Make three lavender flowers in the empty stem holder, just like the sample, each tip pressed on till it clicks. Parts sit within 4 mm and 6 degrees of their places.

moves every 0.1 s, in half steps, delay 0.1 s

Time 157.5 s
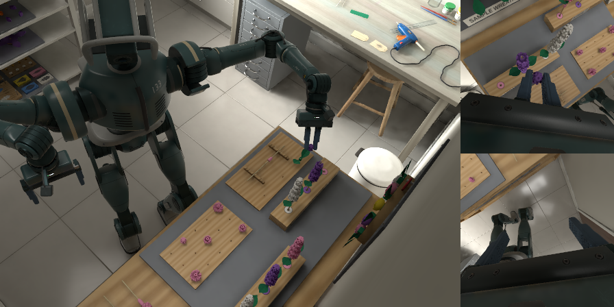C554 R404745391500600500414500448110e336703420 L586772455501584446400499496018e557743550

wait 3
L508500494
L518500486
L530498473
L539496462500500498500e515480456
L536500464e515480458
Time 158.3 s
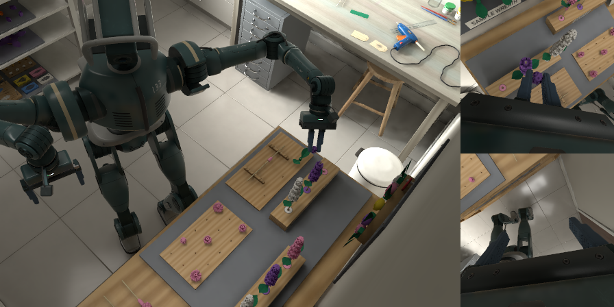C554 R404745391500600500414500448110e336703420 L591772451501585447400499496018e559741544

L527506474e509488471
L514516487
L505522497
L502520500500498500500
L500516500
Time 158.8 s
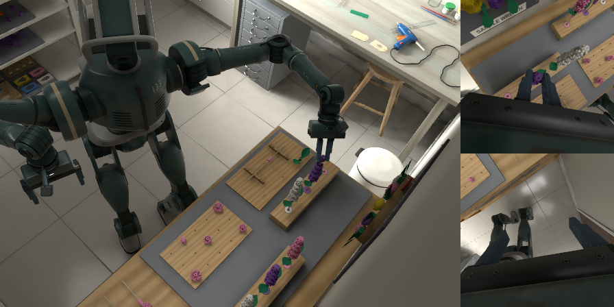C554 R404745391500600500414500448110e336703420 L596775446502585447400500495018e560740540

hold
hold
L500504502
hold
hold
L500508500
